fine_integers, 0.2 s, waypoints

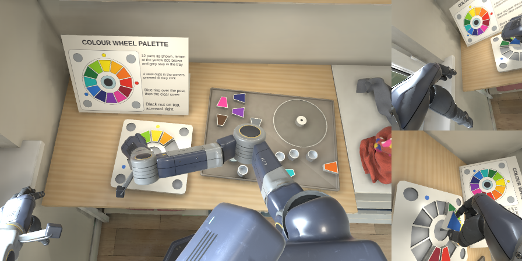R 473 90 859, 15 -29 -94, 87 49 -1, 16, tips 15 25 124, 15 68 126, 7 45 63, -10 43 56, -22 42 51. L 316 354 1052, 0 0 -100, -100 0 0, 96, tips 15 12 123, 21 -106 124, 4 -106 125, -13 -107 122, -28 -104 102. Base. Camera 70 39 1847, 39 -13 -91, -33 -95 0
47257,8983,85916,14326,24603,-2580,1646,1509,2495,12425,1508,6797,12556,666,4486,6274,-968,4305,5575,-2190,4165,5076,31635,35427,105155,22198,-22185,-9,9600,1503,1200,12308,2111,-10567,12423,400,-10621,12530,-1255,-10690,12154,-2815,-10437,10222,0,0,0

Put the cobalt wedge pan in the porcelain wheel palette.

48077,11420,85172,17540,22588,-3109,114,1607,3764,12124,1688,5464,12235,667,4463,6338,-979,4264,5587,-2157,4166,5073,31629,35416,105150,22201,-22197,3,9600,1503,1200,12308,2110,-10567,12423,400,-10621,12530,-1255,-10690,12154,-2816,-10437,10222,-6,-4,1
